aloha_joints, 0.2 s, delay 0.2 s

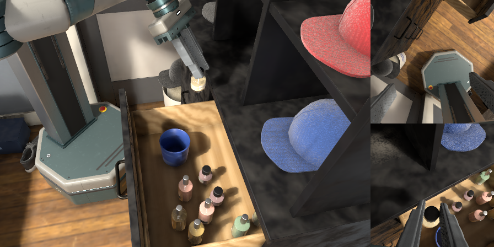R joints 93 21 -95 108 -122 81 -97, 681 -14 1077, 56 7 -83, 13 -99 1, 25. L joints 150 32 -112 133 -43 71 -97, 341 122 1267, 0 0 -100, 0 -100 0, 128. Torso joints 780. Camera 964 -531 1564, -34 54 -77, 83 55 2
[2.609, 0.561, -1.951, 2.329, -0.750, 1.236, -1.695, 1.00, 1.629, 0.373, -1.652, 1.888, -2.137, 1.408, -1.689, 0.19, 0.780]

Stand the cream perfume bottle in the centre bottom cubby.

[2.609, 0.562, -1.951, 2.329, -0.750, 1.236, -1.695, 1.00, 1.635, 0.213, -1.616, 1.651, -2.029, 1.206, -2.083, 0.00, 0.780]
